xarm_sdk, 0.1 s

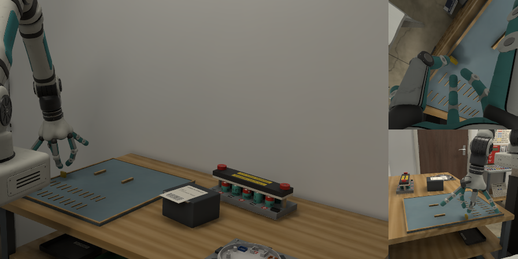R 572 201 62, 17 -4 -98, -40 -91 -4, 30, tips 0 -23 147, 113 -37 129, 13 19 147, -13 18 147, -113 -37 129. Base. Camera -803 -938 644, 87 43 -26, 45 -89 4
arm.set_servo_cartesian([572.1, 201.0, 62.4, -177.8, -9.9, -24.2])
arm.set_gripper_position(160)
arm.move_thumb(0.0, -23.4, 146.9)
arm.move_index(113.0, -36.9, 129.0)
arm.move_middle(13.2, 18.8, 147.0)
arm.move_ring(-13.0, 18.3, 146.6)
arm.move_little(-112.5, -36.5, 129.4)
base.move(0.0, 0.0, 0.0)

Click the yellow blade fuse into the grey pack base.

arm.set_servo_cartesian([571.6, 201.1, 54.4, -177.9, -9.9, -23.2])
arm.move_index(112.9, -36.9, 129.2)
arm.move_middle(13.4, 18.4, 147.1)
arm.move_ring(-13.3, 18.5, 146.8)
arm.move_little(-112.5, -36.5, 128.9)
base.move(0.0, -0.2, 0.0)
